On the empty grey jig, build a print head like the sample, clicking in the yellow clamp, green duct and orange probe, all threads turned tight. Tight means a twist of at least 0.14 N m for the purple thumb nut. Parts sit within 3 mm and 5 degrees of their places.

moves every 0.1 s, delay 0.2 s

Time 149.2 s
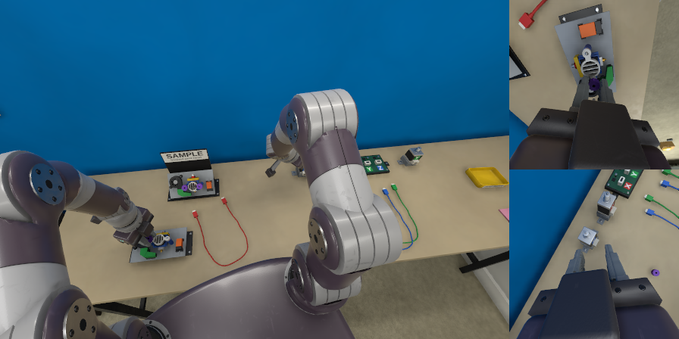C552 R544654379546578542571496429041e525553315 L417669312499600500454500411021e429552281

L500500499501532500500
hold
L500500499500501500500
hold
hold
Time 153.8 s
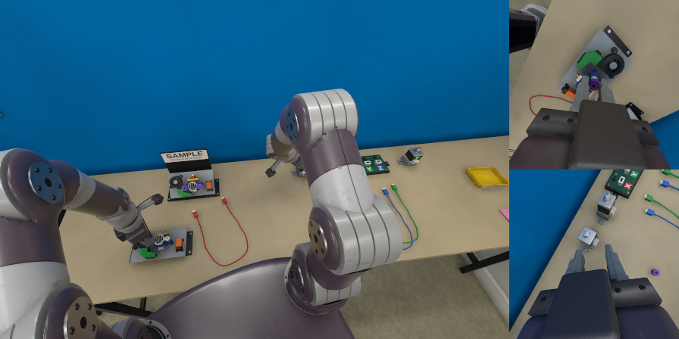C552 R544654379546578542571496429041e525553314 L417669312499600501456499590021e429551281

L500500499500555500500
L500500499500554500500
L500500499500555500500
L500500499500555500500
L500500499500555500500
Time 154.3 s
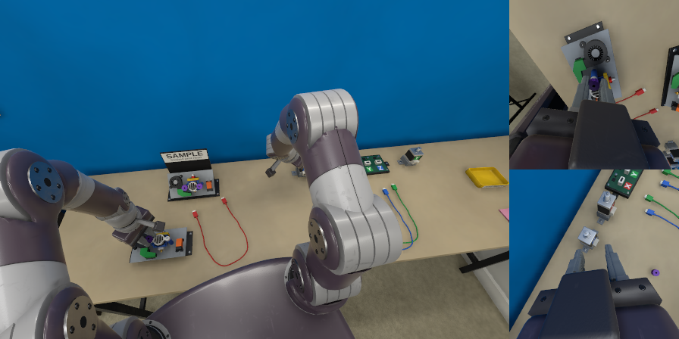C552 R544654379546578542571496429041e525553314 L417669312500600501556500583021e429551281

L500500499500555500500
L500500499500554500500
L500500499500555501500
L500500499500555501500
L500500499500555500500
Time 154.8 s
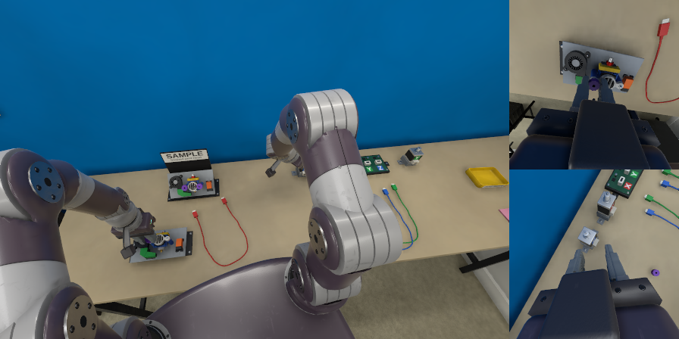C552 R544654379546578542571496429041e525553314 L417669312500600500600500494021e429551281

L500500499500555500500
L500500499500555500500
L499500499500555500500
L499500499500555500500
L499500499501555500500
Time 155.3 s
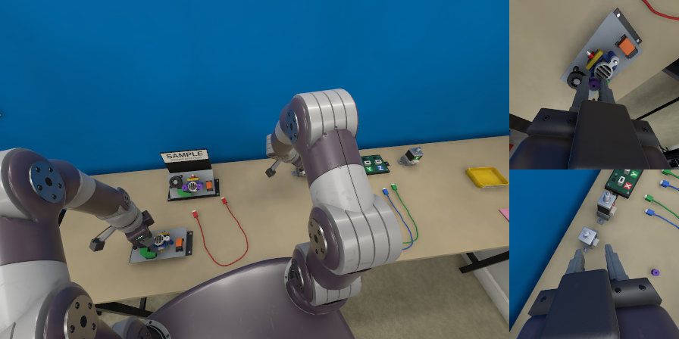C552 R544654379546578542571496429041e525553315 L417669312500600500544500410021e429551282

L499500499501555500500
L499500499500555500500
L499500499500554501500
L499500499501551501500
L500500499501532500500
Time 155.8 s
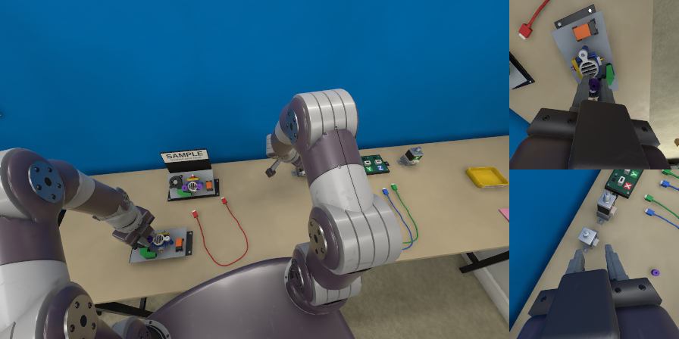C552 R544654379546578542571496429041e525553315 L417669312500600500444500417021e429551282

hold
L500500499500501500500
hold
L500500499500496500508
L500500499500477500500
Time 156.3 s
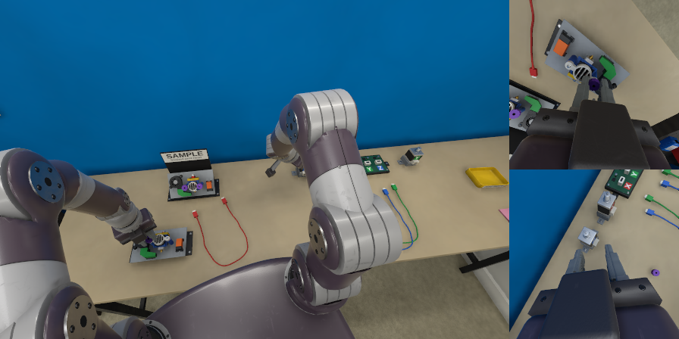C552 R544654379546578542571496429041e525553315 L417669312500600501417500444021e429551282

L500499499500456500500
L500498499500446500500
L500498499500445500500
L500499499500446500500
L500500499500445500500
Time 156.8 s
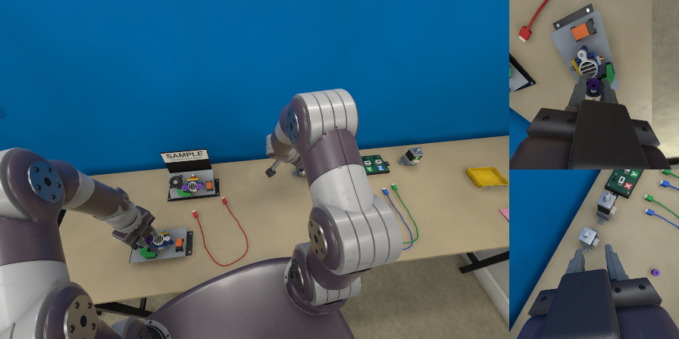C552 R544654379546578542571496429041e525553314 L417669312500600501479501402029e429551281

L500500499500445500500
L500499499500445500500
L500499499500445500500
L500499499500445500500
L501499499500445500500
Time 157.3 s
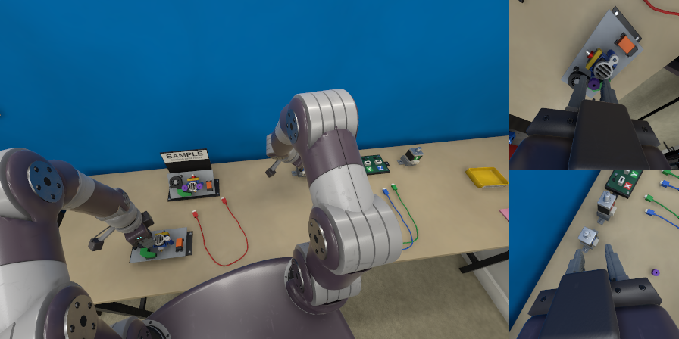C552 R544654379546578542571496429041e525553314 L417669312499600501574501433029e429551281

L501499499500445500500
L500500499500446499500
L500500499500446499500
L500499499500445500500
L500499499500445500500
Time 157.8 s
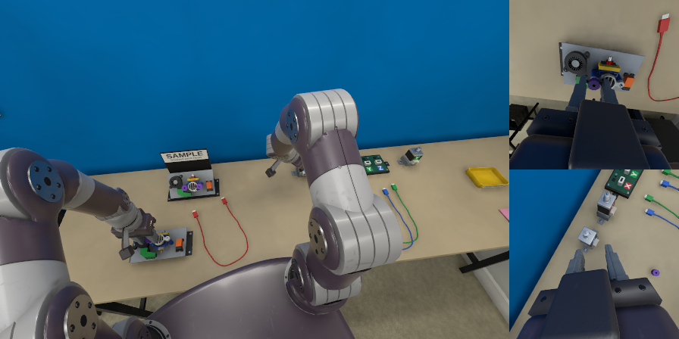C552 R544654379546578542571496429041e525553314 L417669312500600501595500530029e429551282

L500499500500445500500e501501498
L500499499500445500500
L500499499500445500500
L500499499500445500500
L501500499500446500500
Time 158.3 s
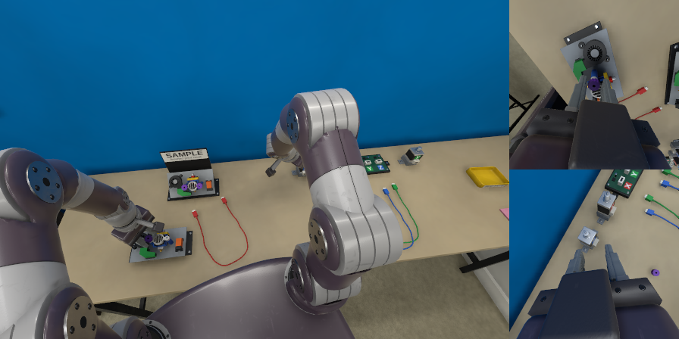C552 R544653379546578542571496429041e525552314 L417668312499600500521500598029e429551281

L501500499500445500500
L500499499500445500500
L500499499501445500500
L500499499501445500500
L500499499500445500500
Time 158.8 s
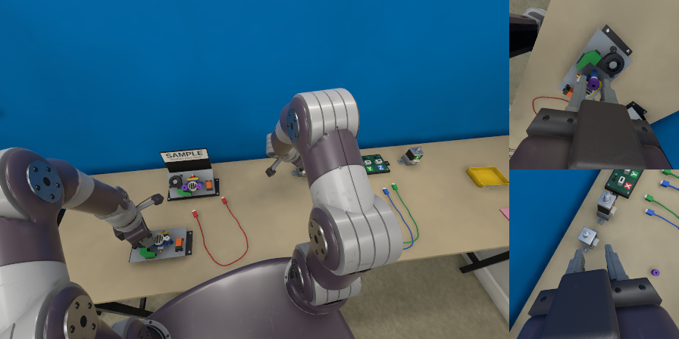C552 R544653379546578542571496429041e525553314 L417669312500600500426499568029e429551281

L500499499500445500500
L500500499500449500500
L500500499500469500500
L500499499500489500500
hold
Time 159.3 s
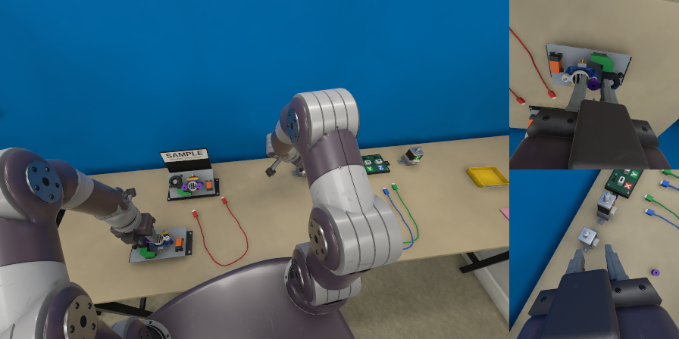C552 R544653379546578542571496429041e525553314 L417669312500600501401500485029e429551281

hold
L500499499500524500490
L500499499500547500500
L500500500501555500500
L500500500501555500500
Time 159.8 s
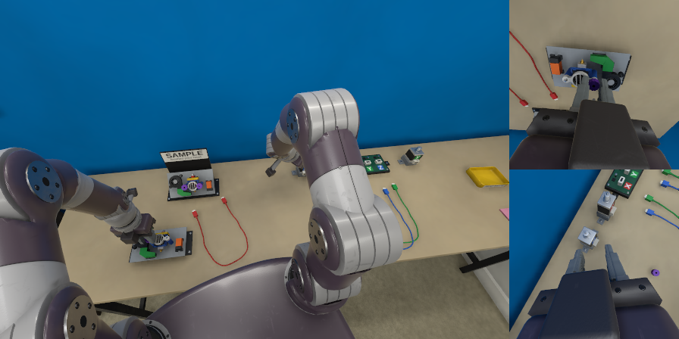C552 R544653379546578542571496429041e525553314 L417668312500600500402500517021e429551281

L500500500500555500500
L500500500500555501500
L500500499501555500500
L500500499500555500500
L500500499500555500500
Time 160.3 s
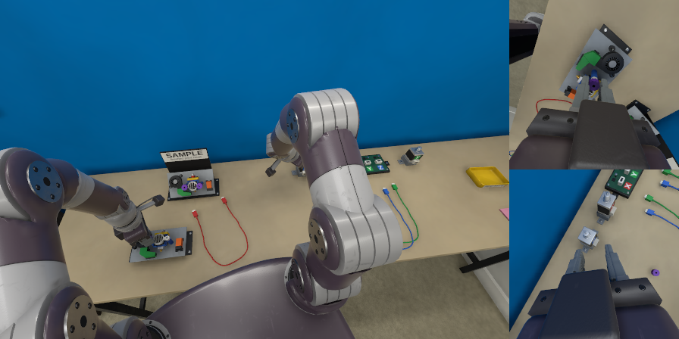C552 R544653379546578542571496429041e525553314 L417669312500600501466499594021e429551281

L500500499500555500500
L500500499500554500500
L500500499500555500500
L500500499500555500500
L500500499500555500500
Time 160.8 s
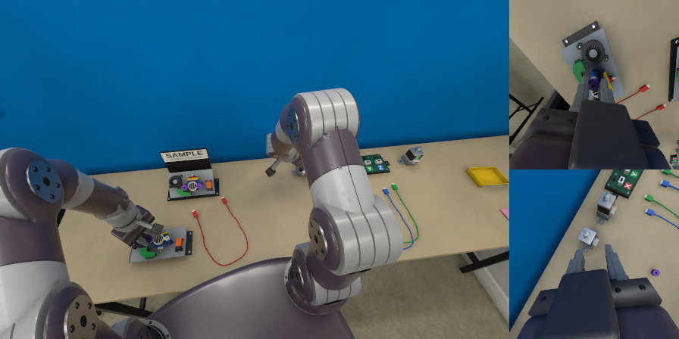C552 R544653379546578542571496429041e525553314 L417669312500600500572500570021e429551281

L500500498500555500500
L500500498500554500500
L500500498500554500500
L500500498500555500500
L500500498500555500500
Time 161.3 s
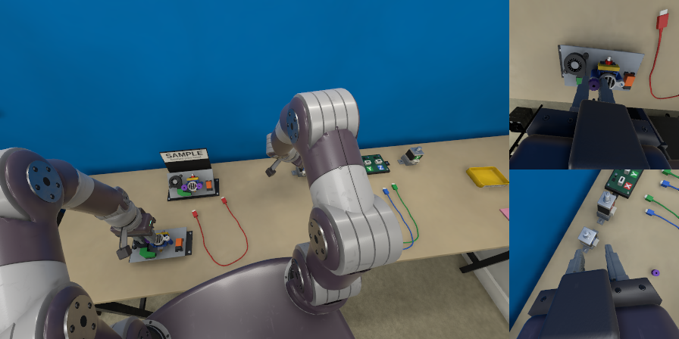C552 R544653379546578542571496429041e525553314 L417669312500600500599500484021e429551281

L499500498500555500500
L499500498500555500500
L499500499500555501500
L499500499501555501500
L499500499501555500500
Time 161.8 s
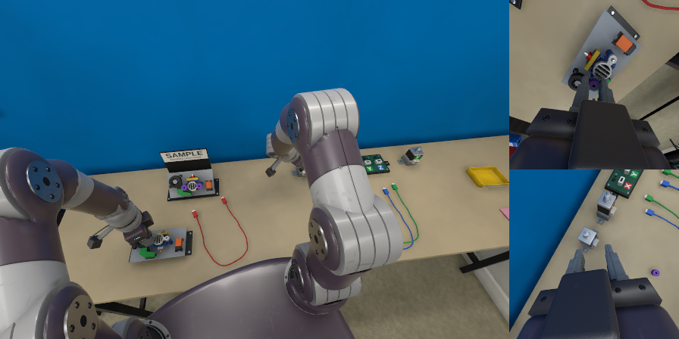C552 R544653379546578542571496429041e525553314 L417669312500600500535500406021e429551281

L499500499500555500500
L499500499500555501500
L499500499500555501500
L499500499500551500500
L499500499500532500500
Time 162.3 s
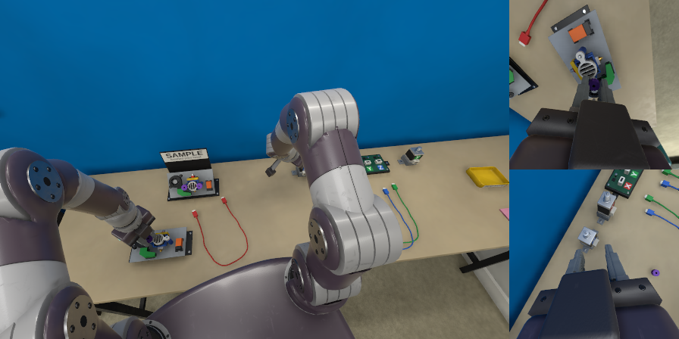C552 R544653379546578542571496429041e525553314 L417669312499600500436500423021e429551281

hold
hold
hold
L499499499501478500508
L499499499501456500500
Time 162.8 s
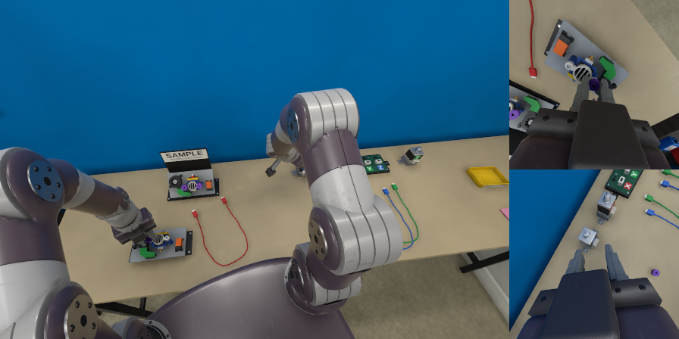C552 R544653379546578542571496429041e525553314 L417669312500600500417500444021e429551281

L500499499500448500500
L500498499500448500500
L500498499500449500500
L500499499500449500500
L500500500500449500500
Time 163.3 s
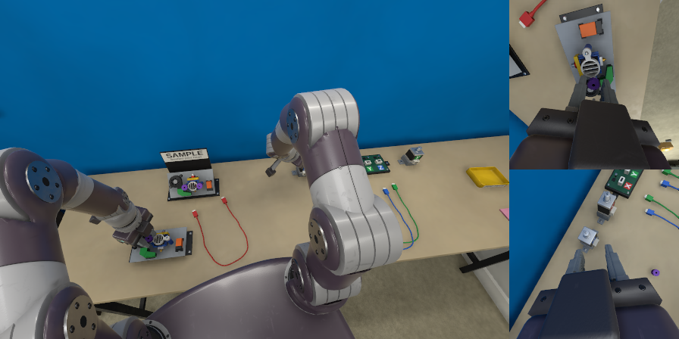C552 R544653379546578542571496429041e525552314 L417668312500600501494501400029e429550281

L500500500500449500500
L501499499500448500500
L501499499500448500500
L500499499500449500500
L500499499500449500500
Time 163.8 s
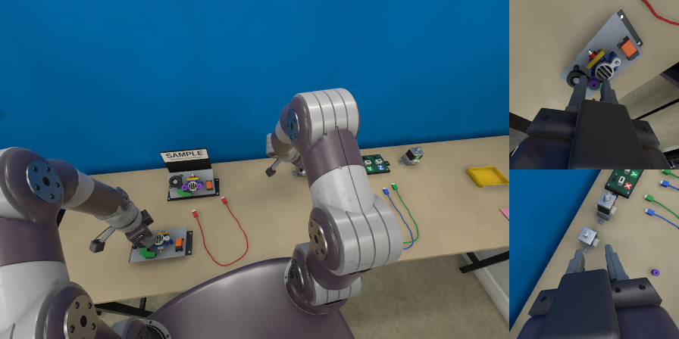C552 R544653379546578542571496429041e525553314 L417668312499600501585501447029e429551281

L500499499500448499500
L500500499500449499500
L500500499500449500500
L500499499500449500500
L501499499500448500500
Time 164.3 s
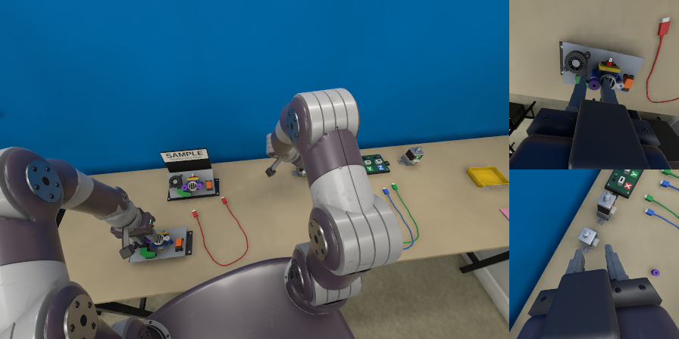C552 R544653379546578542571496429041e525553314 L417669312500600500595500532029e429551281

L501499499500448500500
L500499499500449500500
L500499499500449500500
L500500499500449500500
L500500499500449500500
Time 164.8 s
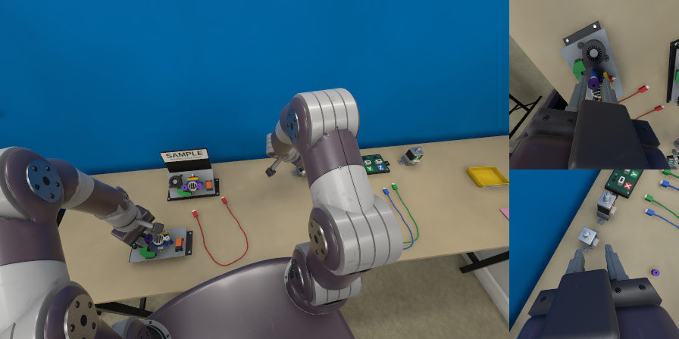C552 R544653379546578542571496429041e525553314 L417668312500600500526500597029e429550281

L500499499500448500500
L500499499501448500500
L500499499501449500500
L501499499500453500500
L501499499500471500500
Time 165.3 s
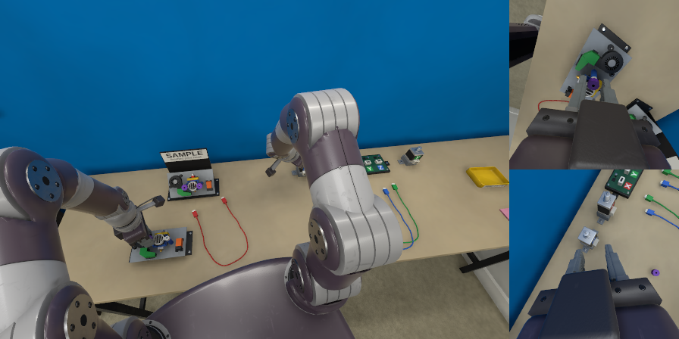C552 R544653379546578542571496429041e525553314 L417668312500600501434499575029e429550281

L500500499500490500500
hold
hold
L500499499500522500490
L500499499500544500500
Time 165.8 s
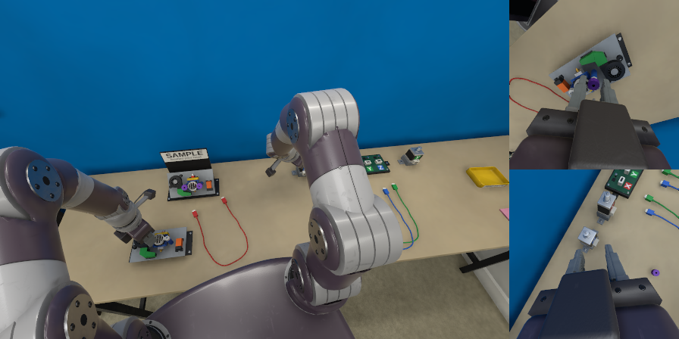C552 R544653379546578542571496429041e525553314 L417669312500600500417500556029e429551281

L500499499501552500500
L500499499500553500500
L500499499500553500500
L500499499500553500500
L500499499500552500500
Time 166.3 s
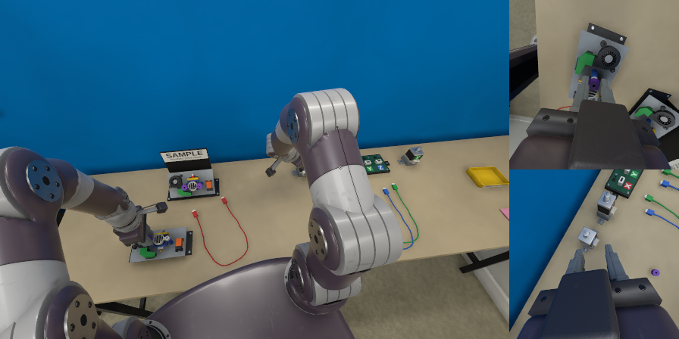C552 R544653379546578542571496429041e525553314 L417669312500600500495500600021e429551281

L500499499500552500500
L500499499500552500500
L500499499500552500500
L500499499500553500500
L500499499501553500500
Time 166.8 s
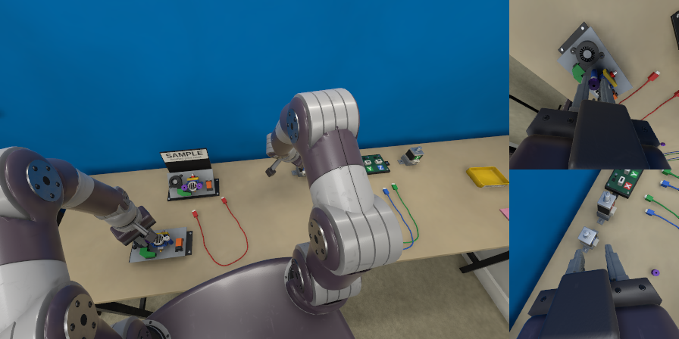C552 R544653379546578542571496429041e525552314 L417669312500600500581500559021e429551281

L500499499501552500500
L500499499500552501500
L500499498500552501500
L500499498500553500500
L500499499500553500500
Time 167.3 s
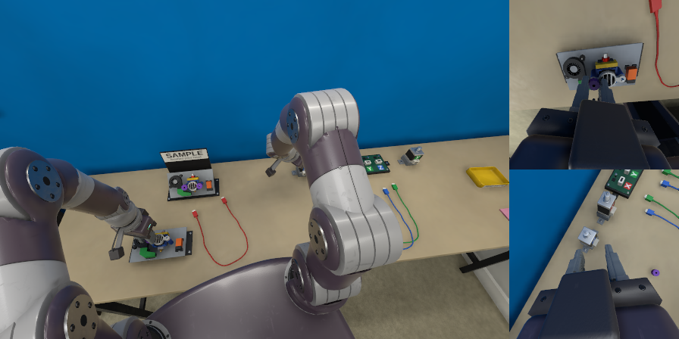C552 R544653379546578542571496429041e525553314 L417669312500600501589501455021e429551281

L500499499500549500500
L500499499500530500500
L500499499500510501500
hold
L500499499500500500500
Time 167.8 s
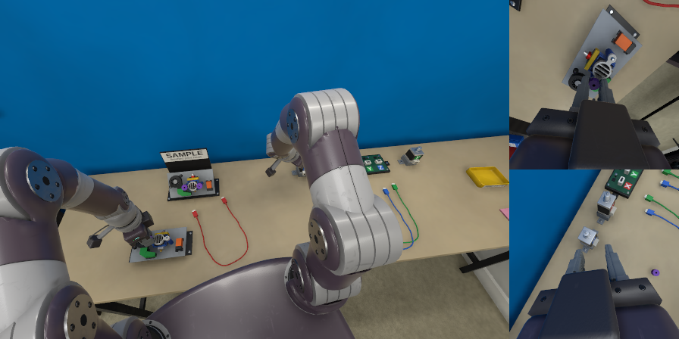C552 R544653379546578542571496429041e525552314 L417669312500600500550500414021e429551281

hold
hold
L500499499500500500490
L500499499500500500490
L500499499500501500490
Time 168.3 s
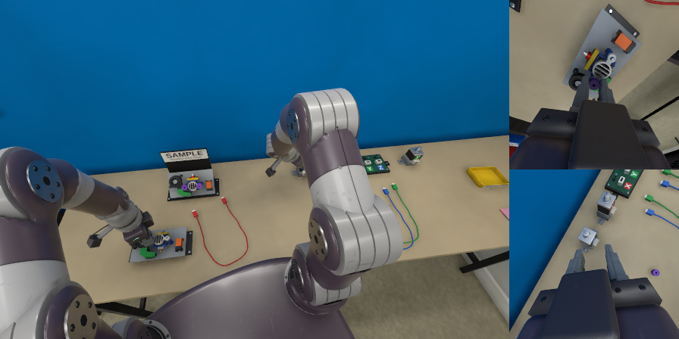C552 R544653379546578542571496429041e525553314 L417669312500600500550500414020e429551281

L500499499500506500500
L500499499500511500500
L500499499500513500500
L500499499500514500500
L500499499500514500500
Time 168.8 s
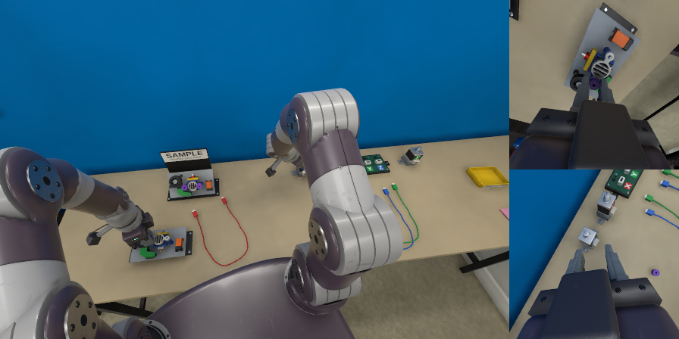C552 R544653379546578542571496429041e525553314 L417669312500600500536500407020e429551281

L500499499500513500500
L500499499500508500500
hold
hold
L500499499500501500510
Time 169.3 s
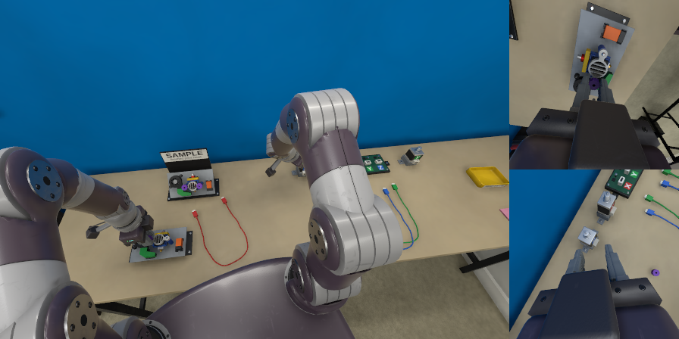C552 R544653379546578542571496429041e525553314 L417669312500600500522500402020e429551281

L500499499500501500509
hold
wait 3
L500498499
L500494499
L500490499
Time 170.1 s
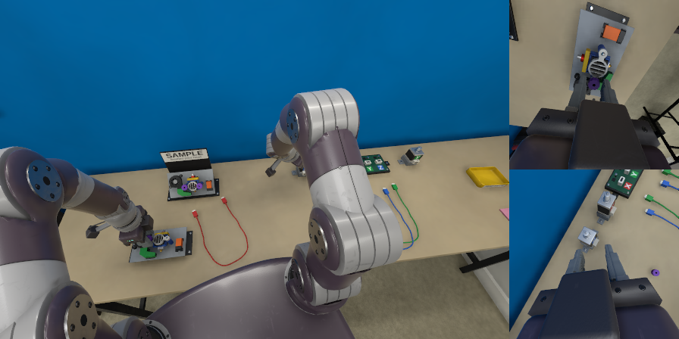C552 R544653379546578542571496429041e525553314 L417668312500600500521500402029e429550281

L501488499
L501489499
L500494499
hold
L500499499
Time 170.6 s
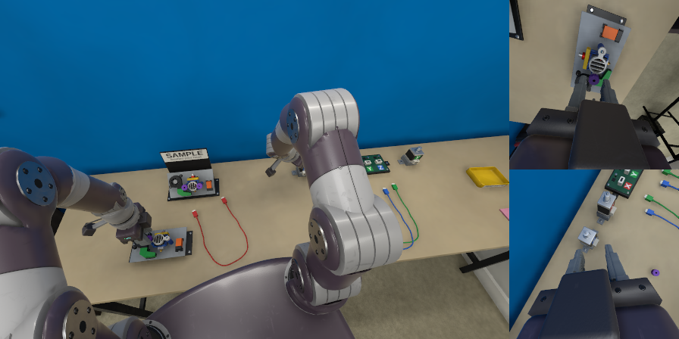C552 R544653379546578542571496429041e525553314 L417664312500600500521500402029e431548278

hold
hold
hold
R503503492500504502496 L493498499502496499500
R506508484500509505500 L485496499505490498500
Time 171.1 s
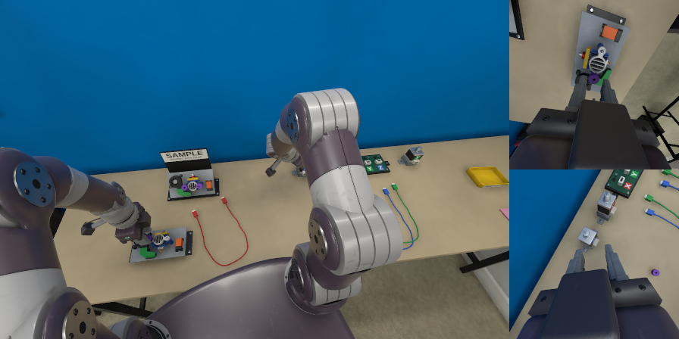C552 R544653379546578542571496429041e525553314 L417663312500600500521500402029e431548278

R510512474500518510500 L476494500509480497500
R513516465500528515500 L469493500512471495500
R513516462500535517500 L465492500514465493500
R513516462499538516500 L465492500515463491500
R513516462498539515500e513496510 L464491501516463490500
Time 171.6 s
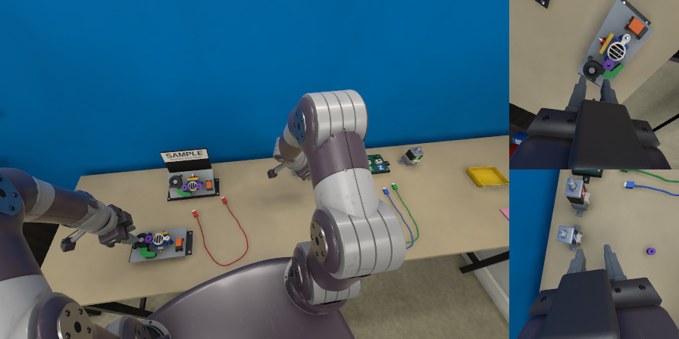C552 R549660365542588524536508407037e529552313 L403661312504598519560513421029e423547271

R513515462497540514500e516498510 L464491501516463489500e493502488
R512515463498540512500 L465491501516464488500
R511516464500540512500 L465491500517465486500
R511517467504539513500 L465490500516469487500
R510519470508538513500 L468491500513475489500
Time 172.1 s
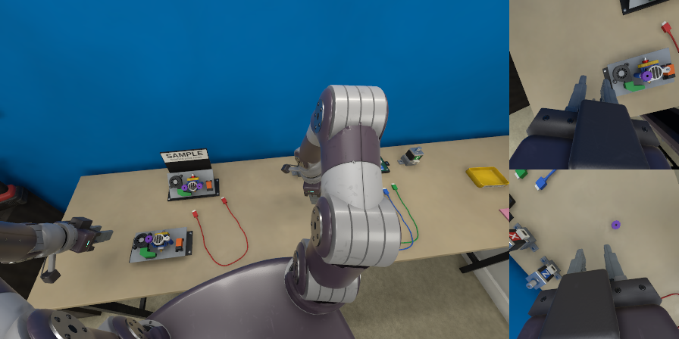C552 R557671343521598494452505412037e538552316 L381656313501584554599506489029e415551261

R508521475508534512500 L476493499509483493500
R506523480506527510500 L485496499505490496500
R504520488504518507500 L493497500
R502514495502511504500 L498498500501499500500
R500507498
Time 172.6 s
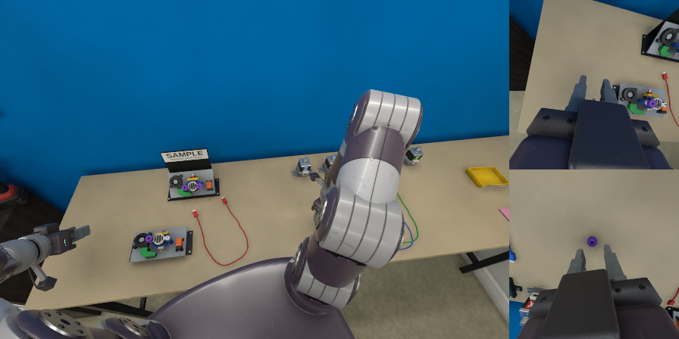C552 R560681333502600499416501446037e552556318 L372653313496578563599496511029e411554258

R500501499
R500499499501500500500
hold
hold
hold
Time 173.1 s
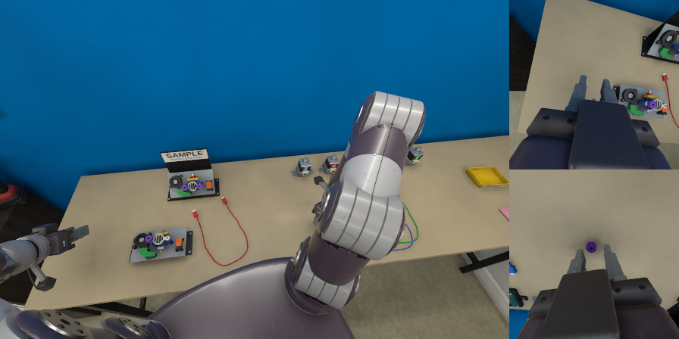C552 R560683333500600500413500450037e554558319 L372653313496577563599496511029e411554258

hold
hold
hold
hold
R499499499
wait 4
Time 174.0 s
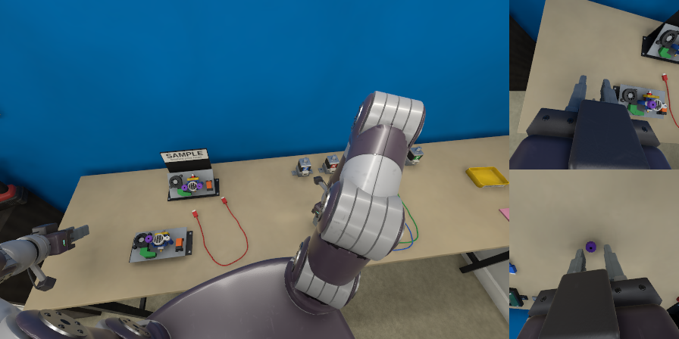C552 R560683332500600500414500450037e553557319 L372653313496577563599496511029e411554258

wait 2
R504503500500499500500
R507507500
R505510500499499500500
R502511500
R500511499500500500500
R500508499
R500504499
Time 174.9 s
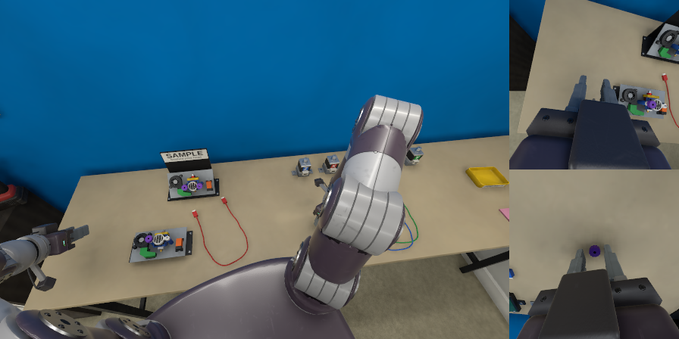C552 R561688333500600499414500448037e556562322 L372653313496577563599496511029e411554258

hold
hold
hold
R500499500500500500463
hold
hold
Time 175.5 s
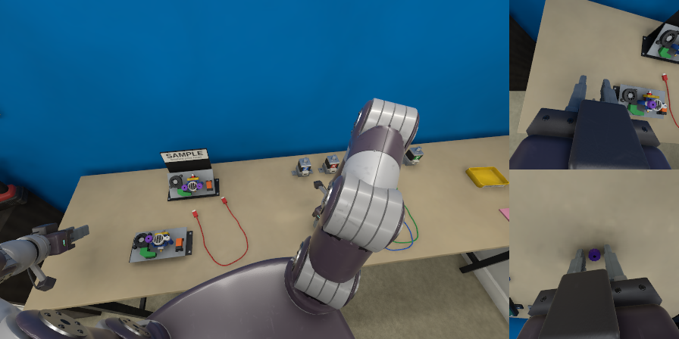C552 R561690333500600500414500449028e556563323 L372653313496577563599496511029e411554258

hold
R500495500500499500500
R498488501500496500500e498496499 Le505504498
R487480505500486500500
R471474510500471501500
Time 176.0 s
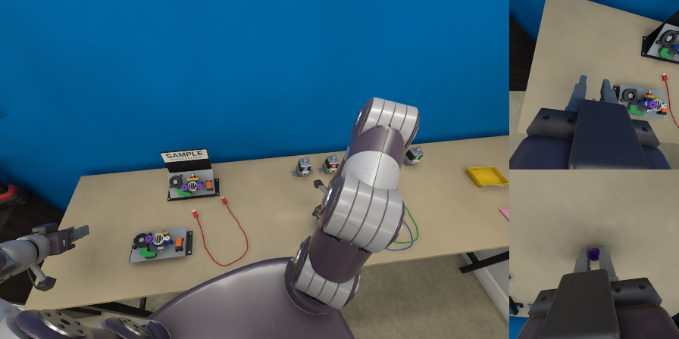C552 R561687333500600500416500446021e556561322 L372653313496577563599496511029e412554258

R461474510500460501500 L500500499
R460479507500456501500
R464485503500455501500
R468489500500454501500
R471491500500453501500
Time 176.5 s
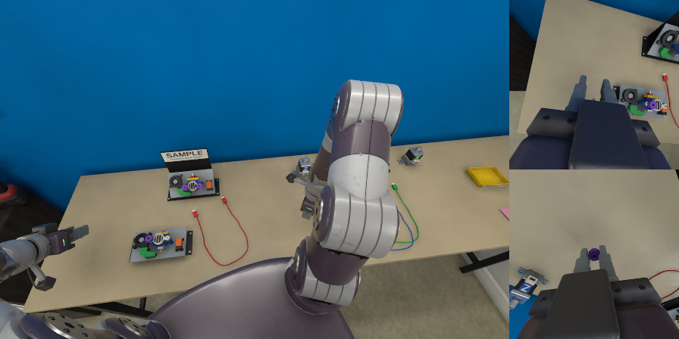C552 R542675337501600500479500402021e540551318 L372653313496577563599496511029e412555257

R471491499499453501500
R470492499499454501500
R470493499500454502500
R470493498500454502500
R470493498500454501500
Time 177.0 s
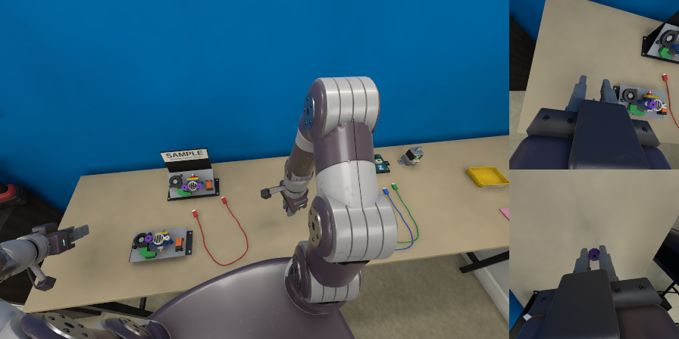C552 R527671337500600500555500417021e529548315 L372653313496577563599496511029e412555257

R470493498500454501500
R470493497499453501500
R470494497500453501500
R471495496500454501500
R471495496500454501500
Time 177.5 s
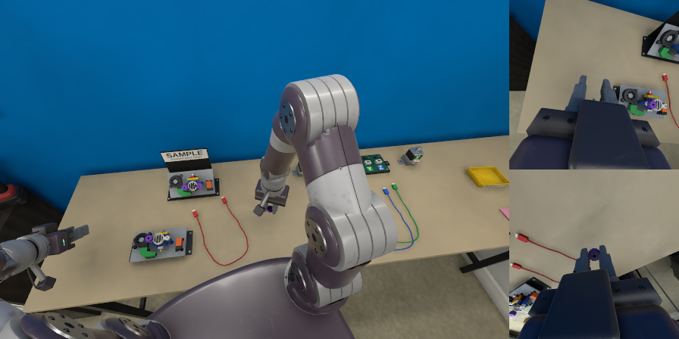C552 R511667337500600500599500489021e520546311 L372653313496577563599496511029e412555257

R470495496499454501500
R470495496499454501500
R470495495500453501500
R470495495500453501500
R471496495500454501500
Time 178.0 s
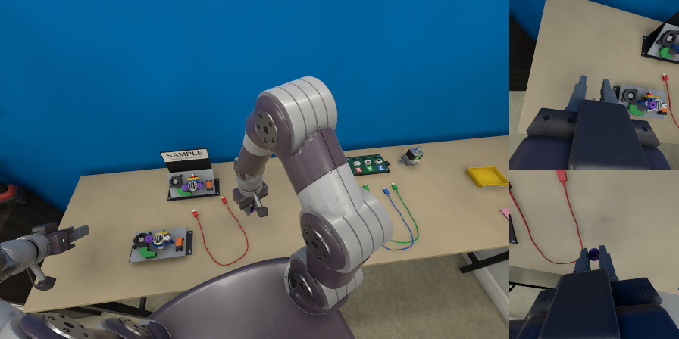C552 R494665335500600500572500569021e512546308 L372653313496577563599496511029e412555257

R471496495500454501500
R470496494500454501500
R471497494500454501500
R471497494500454501500
R471497494499454500500
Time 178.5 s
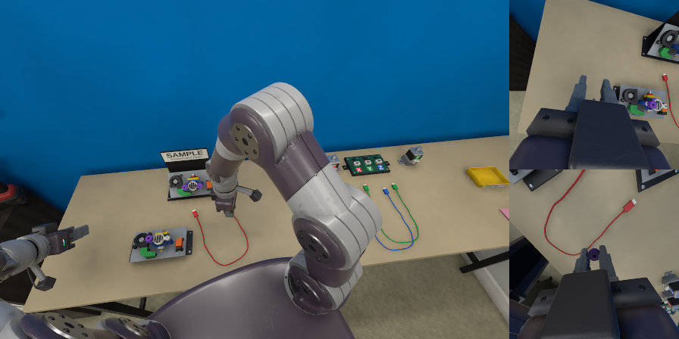C552 R478663332500600500493500600021e505547305 L372653313496577563599496511029e412555257

R471497494500454501500
R471497493500454501500
R472497493500455501500
R472497493500455501500
R472498492500454501500
